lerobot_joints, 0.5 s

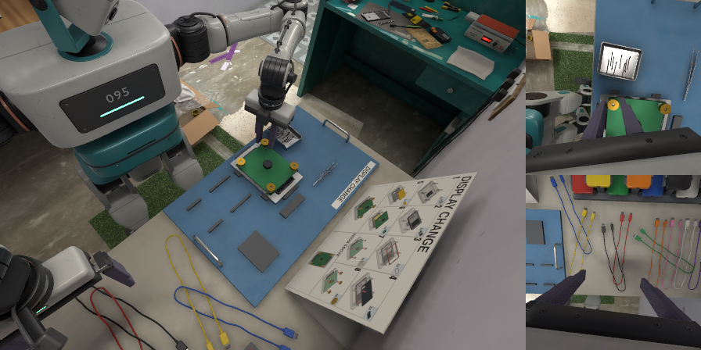R joints 110 46 -87 95 106 -106 51, 460 -241 1059, 0 0 -100, 0 -100 0, 128. L joints 95 81 -87 137 96 -95 166, 300 308 926, 0 0 -100, 94 34 0, 31. Torso joints 325. Base. Camera 661 -81 1598, -35 39 -85, 65 76 8
{"right_j1.pos": 110.0, "right_j2.pos": 46.5, "right_j3.pos": -86.9, "right_j4.pos": 94.8, "right_j5.pos": 105.7, "right_j6.pos": -106.1, "right_j7.pos": 51.0, "right_grip.pos": 100, "left_j1.pos": 94.5, "left_j2.pos": 81.2, "left_j3.pos": -86.5, "left_j4.pos": 136.9, "left_j5.pos": 96.3, "left_j6.pos": -95.0, "left_j7.pos": 166.0, "left_grip.pos": 24, "t1.pos": 325.4, "forward.pos": 0.0, "left.pos": 0.0, "turn_left.pos": 0.0}

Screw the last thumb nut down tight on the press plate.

{"right_j1.pos": 110.0, "right_j2.pos": 46.4, "right_j3.pos": -86.9, "right_j4.pos": 94.8, "right_j5.pos": 105.7, "right_j6.pos": -106.1, "right_j7.pos": 51.0, "right_grip.pos": 100, "left_j1.pos": 93.8, "left_j2.pos": 81.2, "left_j3.pos": -85.8, "left_j4.pos": 136.9, "left_j5.pos": 96.3, "left_j6.pos": -95.1, "left_j7.pos": 154.7, "left_grip.pos": 12, "t1.pos": 325.4, "forward.pos": 0.0, "left.pos": 0.1, "turn_left.pos": 0.0}
